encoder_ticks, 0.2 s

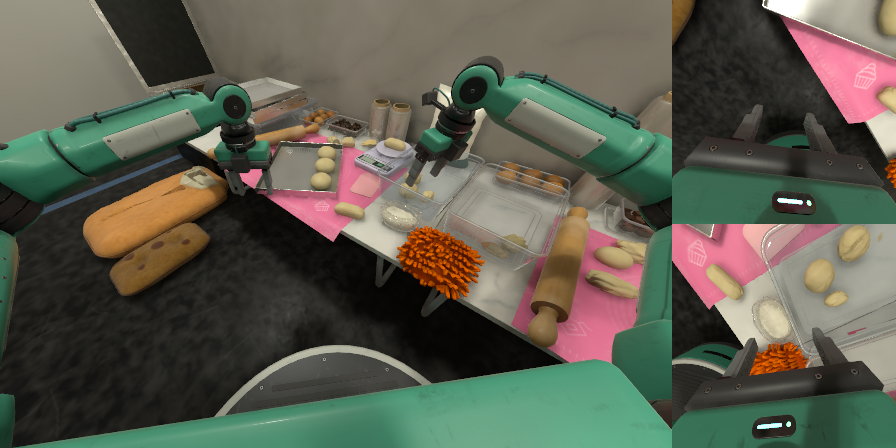R joints 93 56 -75 107 95 -95 25, 574 -282 155, 13 13 -98, 44 -90 -6, 80. L joints 96 32 -86 92 96 -97 55, 618 139 118, -1 0 -100, -9 -100 0, 61. Torso joints 30. Camera 133 -10 472, 69 -8 -72, -12 -99 0
3108,2690,1190,3261,3132,963,2337,80,3145,2416,1068,3091,3140,941,2672,61,30

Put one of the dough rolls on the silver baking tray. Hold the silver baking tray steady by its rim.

3106,2657,1178,3265,3126,1018,2276,72,3137,2383,1065,2983,3117,946,2574,48,26
